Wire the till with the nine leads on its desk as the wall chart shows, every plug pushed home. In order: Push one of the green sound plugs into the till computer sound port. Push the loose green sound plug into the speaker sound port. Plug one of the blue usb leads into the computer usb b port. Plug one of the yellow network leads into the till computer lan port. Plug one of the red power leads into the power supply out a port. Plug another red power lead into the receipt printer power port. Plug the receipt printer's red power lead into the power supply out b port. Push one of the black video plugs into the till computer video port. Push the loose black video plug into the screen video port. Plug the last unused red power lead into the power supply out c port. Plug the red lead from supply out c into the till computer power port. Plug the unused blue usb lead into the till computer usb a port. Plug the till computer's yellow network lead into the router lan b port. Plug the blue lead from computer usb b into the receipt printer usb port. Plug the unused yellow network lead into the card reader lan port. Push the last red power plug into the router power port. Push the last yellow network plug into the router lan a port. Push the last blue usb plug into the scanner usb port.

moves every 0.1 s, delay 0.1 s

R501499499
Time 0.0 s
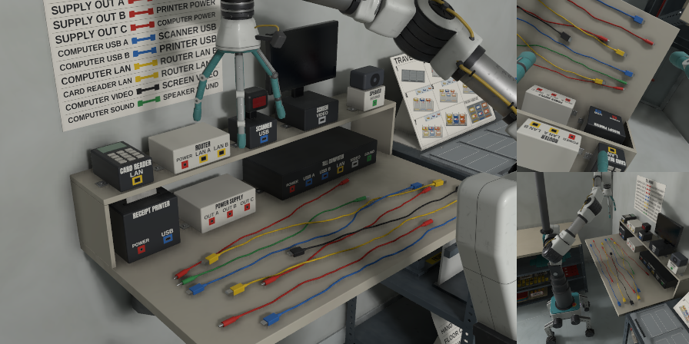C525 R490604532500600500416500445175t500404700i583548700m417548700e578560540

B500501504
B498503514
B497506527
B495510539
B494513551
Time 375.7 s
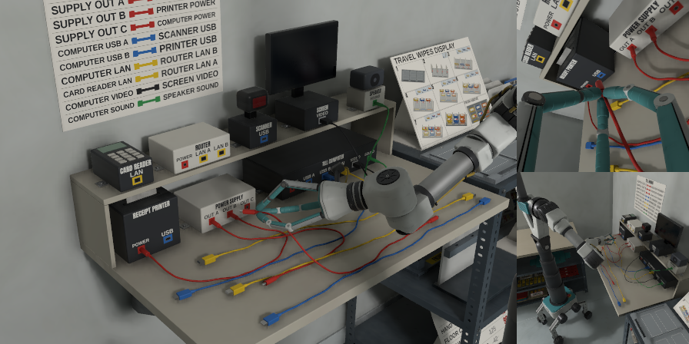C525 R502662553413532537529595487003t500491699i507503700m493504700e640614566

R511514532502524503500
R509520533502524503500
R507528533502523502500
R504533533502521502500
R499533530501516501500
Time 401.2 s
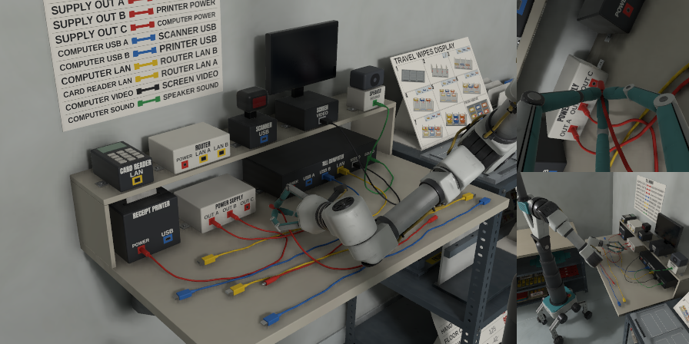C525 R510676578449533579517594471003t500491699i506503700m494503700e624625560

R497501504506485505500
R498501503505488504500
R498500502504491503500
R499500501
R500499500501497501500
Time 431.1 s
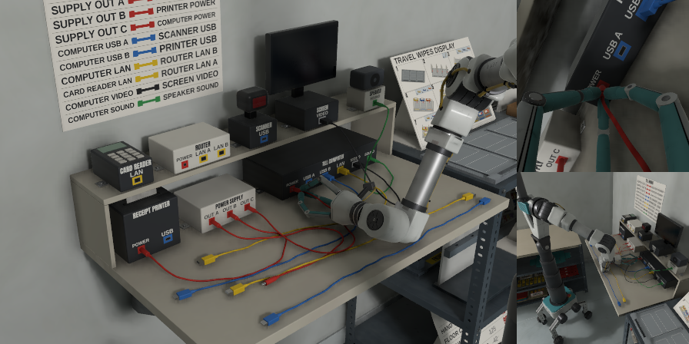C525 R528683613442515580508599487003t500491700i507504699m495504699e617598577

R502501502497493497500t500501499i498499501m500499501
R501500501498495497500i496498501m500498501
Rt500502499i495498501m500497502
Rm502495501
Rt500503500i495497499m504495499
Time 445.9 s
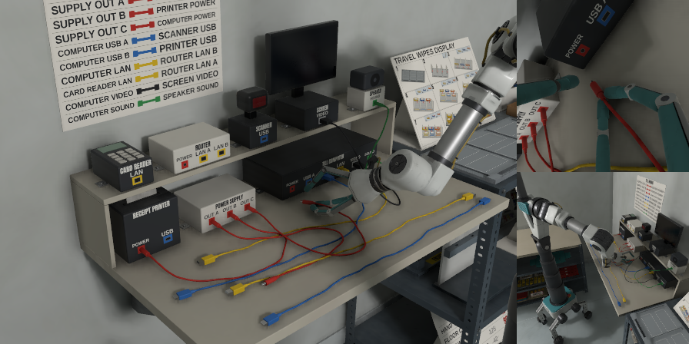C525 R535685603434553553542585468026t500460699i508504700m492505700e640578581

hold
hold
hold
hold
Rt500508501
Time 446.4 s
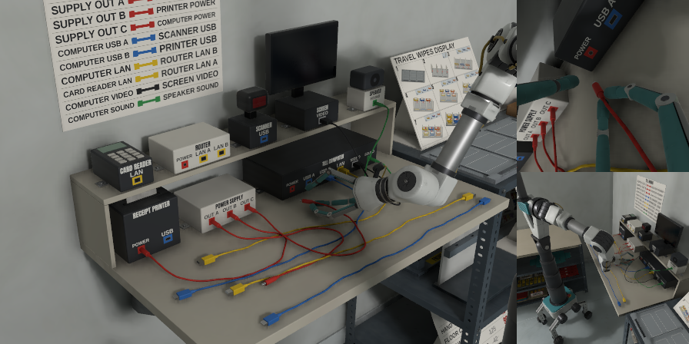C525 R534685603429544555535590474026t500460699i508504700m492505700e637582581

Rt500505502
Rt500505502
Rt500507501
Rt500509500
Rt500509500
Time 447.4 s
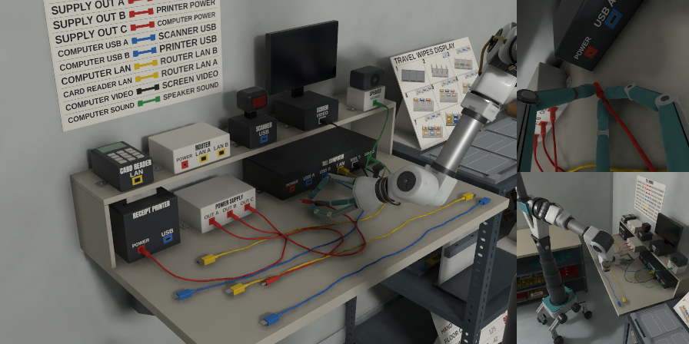C525 R534685603429544555535590474009t500485700i508504700m492505700e637582581

hold
hold
Rt500503500i498499500
Rm502499500
Rm503498499
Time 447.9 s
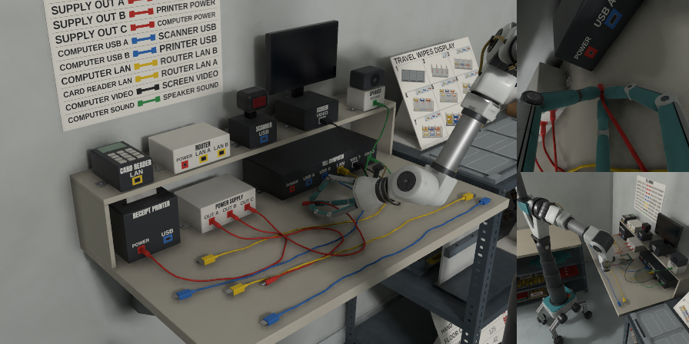C525 R534685603429544555535590474006t500490700i507504700m492505700e637582581

Rt500503499i496498498m505497498
Rt500504499i495497498m506495498
Rt500504498i494496497m507494497
Rt500505498i493495497m508494497
Rm508494496
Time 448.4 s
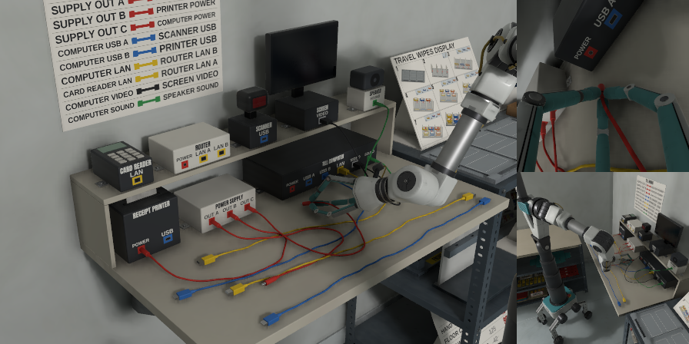C525 R534685603429544555535590474003t500491700i506504700m494503700e637582581

Rt500506498i492495497
hold
hold
R502490497
R504483496
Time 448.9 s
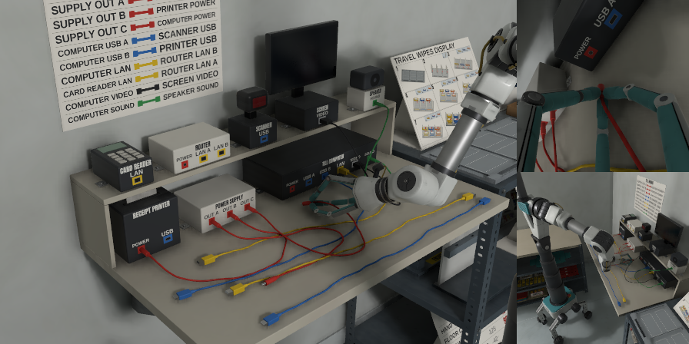C525 R534685603429544555535590474003t500491700i506503700m494503700e637582581

R509477492
R514478489
R515483488
R513488489
R508493493500500501500
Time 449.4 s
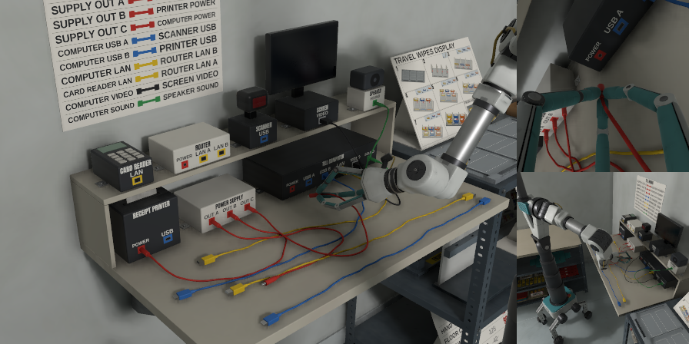C525 R539676599429544555535590473003t500491700i506503700m494503700e644576581

hold
R501498498
hold
hold
R498501501503503502500
R496504505505506505500e479514502
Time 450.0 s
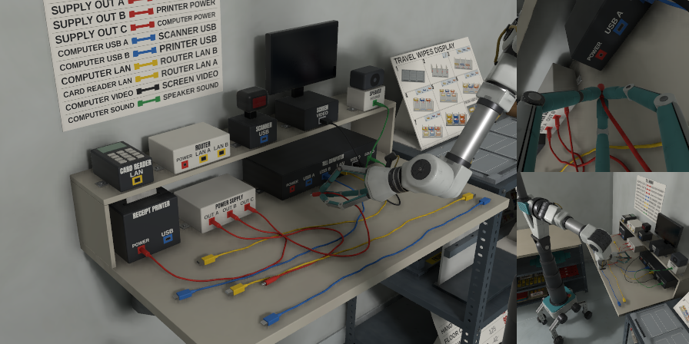C525 R540676598429543556534590474003t500491700i506503700m494503700e644576581

R492508508508510508500e469526501
R489509511510513510500
R488511512510513510500
R487511513509512509500
R487511513506509506500
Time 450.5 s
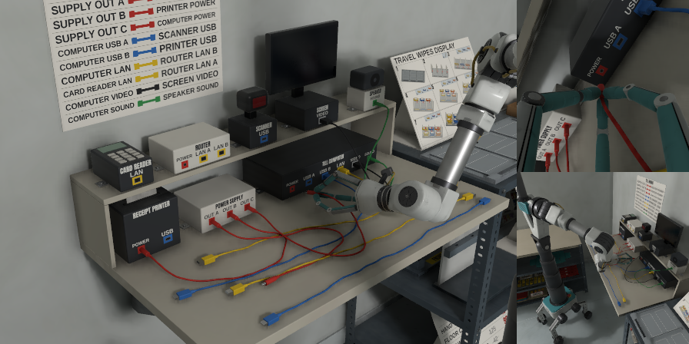C525 R536679604434527570519596481003t500491700i506503700m494503700e633586580

R488511512504505504500
R492506509
hold
hold
hold
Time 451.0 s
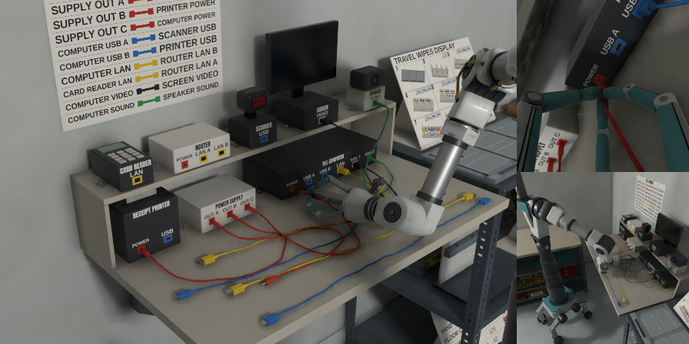C525 R533682609437521575513598484003t500491700i506503700m494503700e625595579

R497497504499500499500
R494496509498500498500
R493496511
R494497508
R497498504
hold
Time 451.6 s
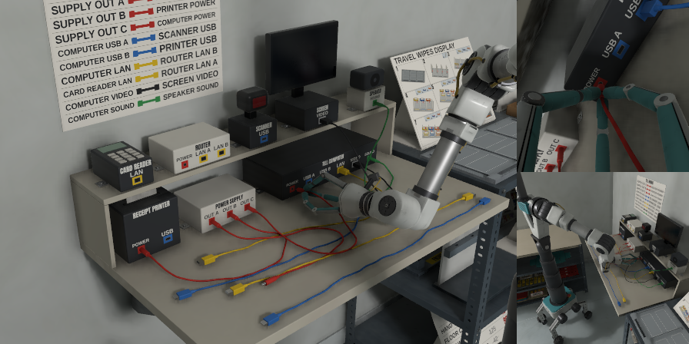C525 R530682612438523575515597483003t500491700i506503700m494503700e625593579

hold
hold
R499500499501500501500
R498502499502500502500
R497503499502500502500
R497502499502500502500
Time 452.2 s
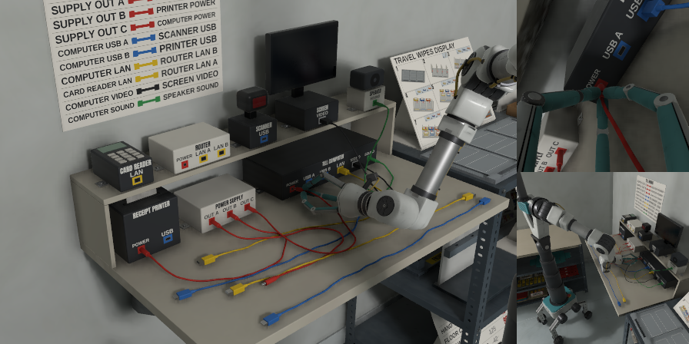C525 R530682613438522575514598483003t500491700i506503700m494503700e624594579

R498500500
R498499500
R498498501
R498498501
R499499501
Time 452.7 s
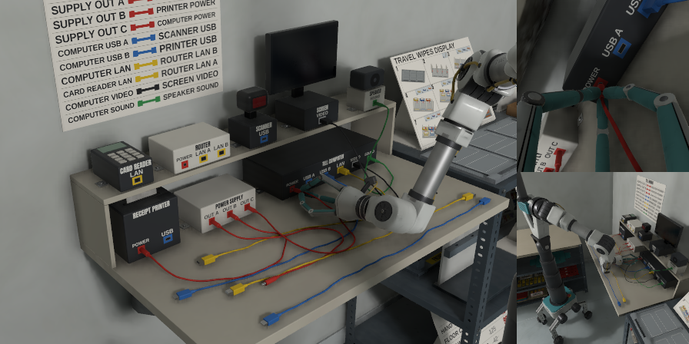C525 R528683613437520575512598485003t500491700i506503700m494503700e623596578

R499501500500500499500
R500502500
R499502500499500499500
Rt500501500i499500500m501500500
Ri498500500
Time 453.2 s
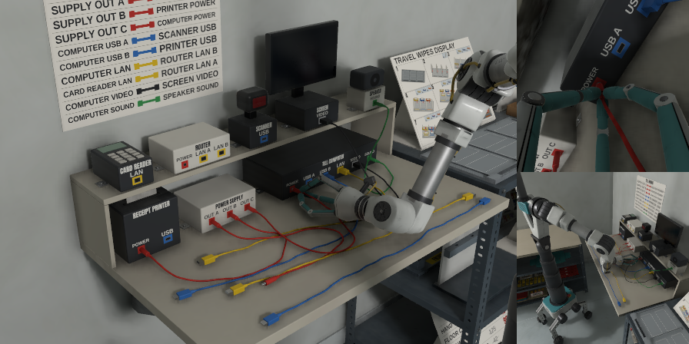C525 R528684614437521575513598484003t500491699i506503700m494503700e622596578

R500499500t500502500m502499499
Ri496498498m504498498
Rt500502501i495497498m505496498
Ri495496497m506495498
Ri494495496m507494497
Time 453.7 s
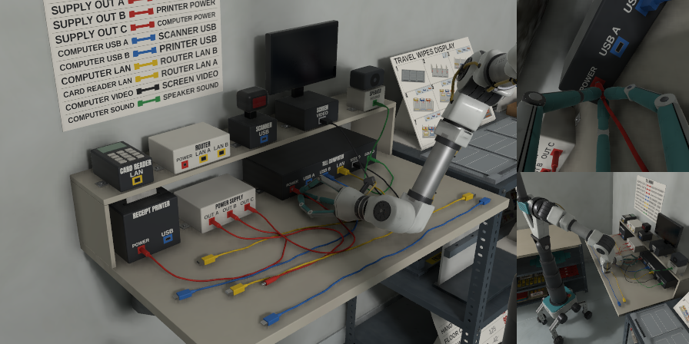C525 R528684614437521575513598484004t500491700i506505700m493505700e622596578

Rt500503499i494494496m508493496
Rt500503498i493494497m509493496
hold
Rt500504497i492495498m509494496
hold
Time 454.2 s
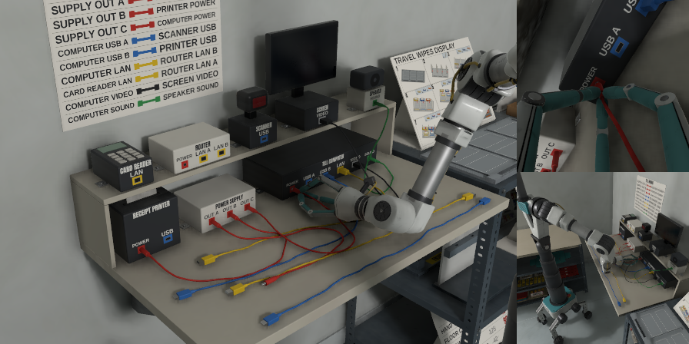C525 R528684614437521575513598484003t500490699i506502700m494502700e622596578

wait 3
R499498501t500504501i499502499m501502500
R498498502t500505502i498503499
R497498503t500507502m502503500
R497499503i496499499m504499499
R497499503t500501500i495494498m505494498
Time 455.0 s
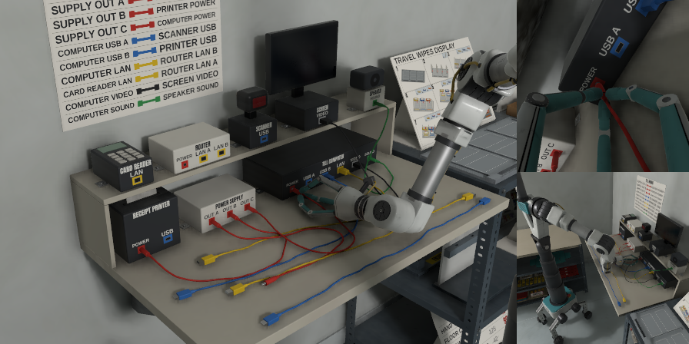C525 R528684614437521575514598484006t500495701i507508700m493508701e622596578

Rt500497499i493489497m507488496
hold
Rt500498497i497495499m504493498
Rt500501496i496497499m505494498
Rt500499496i495499499m507495497
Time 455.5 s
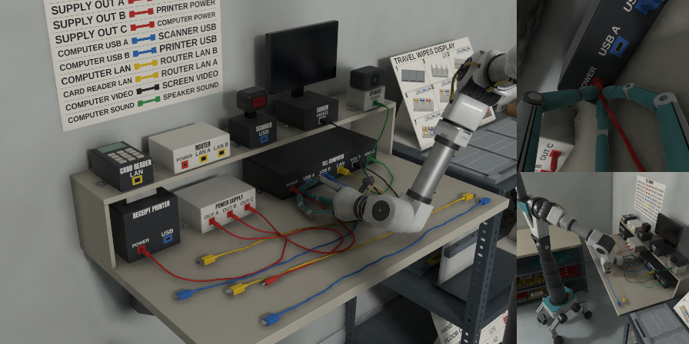C525 R527685615437521575514598484006t500488700i507502700m492503700e622596578

Rt500498498i493500499m509495497
Rt500496502i492501499m510496497
Rt500496505i491502498m510499497
Rt500502505m506503500
Rt500501503i500498499m502507501
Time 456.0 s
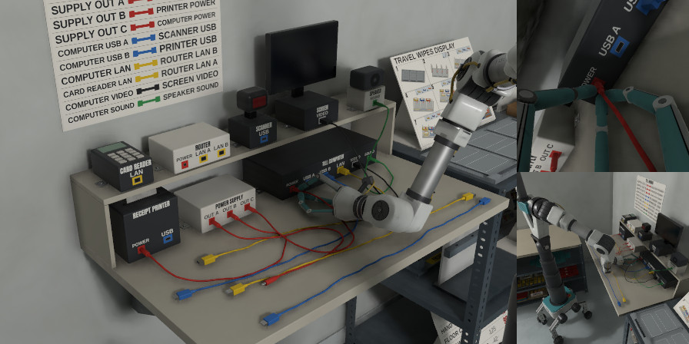C525 R527685615437521575514598484004t500483701i503506700m499499697e622596578

Rt500502499i502496499m497510503
Ri502495499m496506502
Rt500502498i500495499m497502501
Rm499497499
Ri499498499m500497499
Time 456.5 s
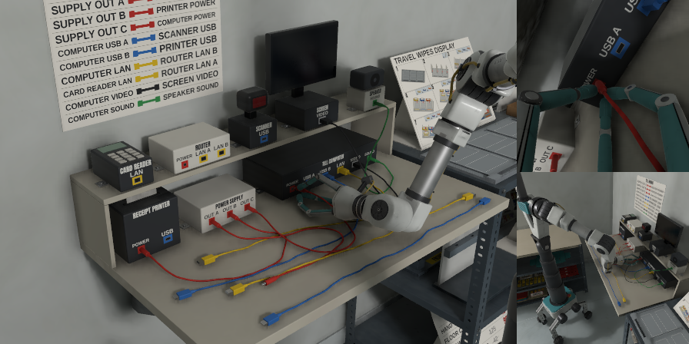C525 R527684615437521575514598484007t500486701i506504700m494506700e622596578

Rt500501499
Rt500501499i499499500
hold
Rt500501500i499500500
hold
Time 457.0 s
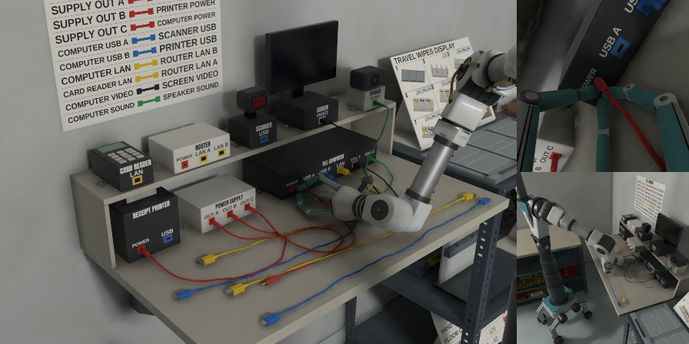C525 R527684615437521575514598484004t500488699i506503700m494504700e622596578

hold
hold
hold
hold
hold
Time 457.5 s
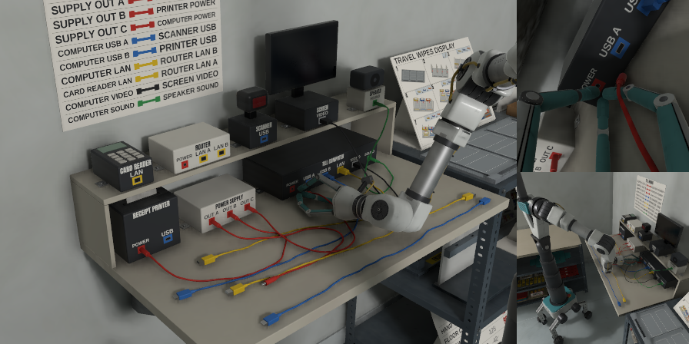C525 R527684615437521575514598484004t500489700i506503699m494504700e622596578

hold
hold
hold
hold
Rt500487500
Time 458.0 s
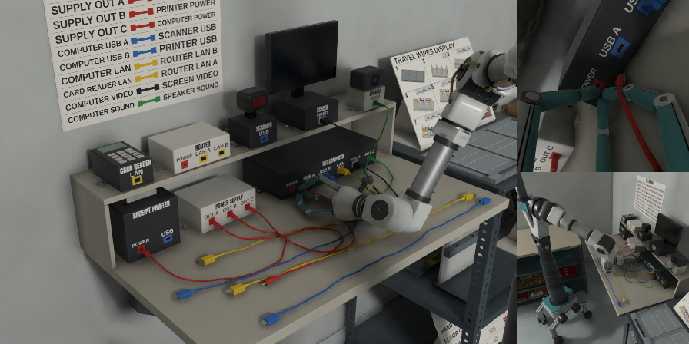C525 R527684615437521575514598484004t500489700i506503699m494504700e622596578

hold
hold
hold
hold
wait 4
R503497498497500497500
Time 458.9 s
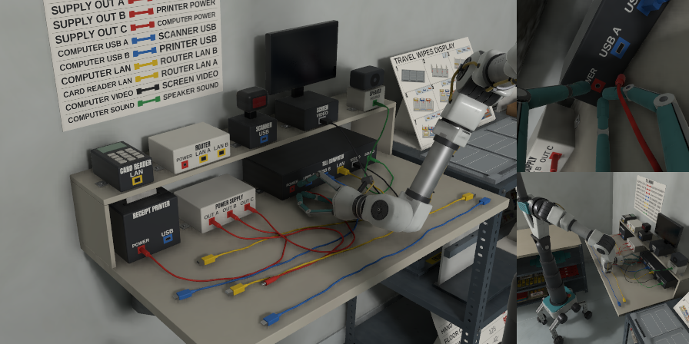C525 R527684615437521575514598484013t500476700i506503699m494504700e622596578

R505495497492500494500
R508493496488500490500
R509492494485500487500
R510492493483499485500
R510493493482500485500
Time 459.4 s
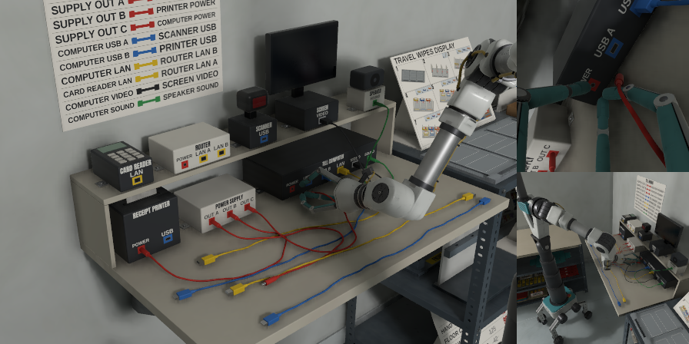C525 R529684614441536572523593472013t500476700i506503699m494504700e627589580

R510495494482500485500
R509497494482500485500
R508498495483499486500
R508498495484500487500
R507499496487500489500
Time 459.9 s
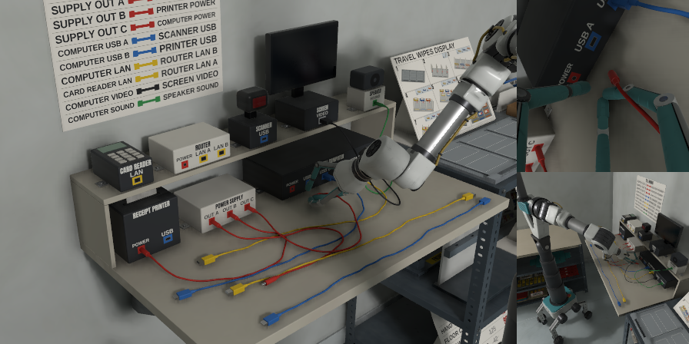C525 R534685611452567557543575449013t500476700i506503699m494504700e636577582

R505499495490500492500
R503499497495500495500
hold
hold
hold
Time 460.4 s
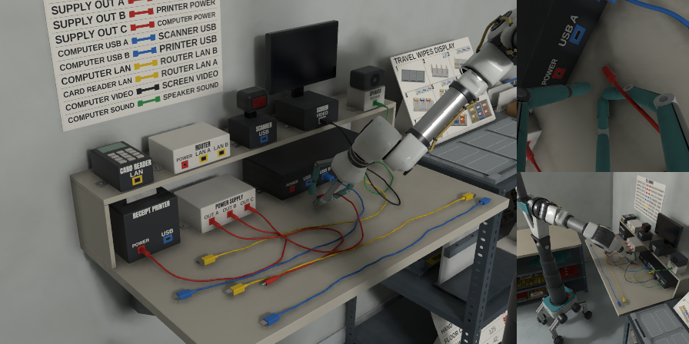C525 R537686610460579547551562440013t500476700i506503699m494504700e638574582

R495499493500500500500
R490498487e488500502
R485498481e485503502
R483497479
R486499477
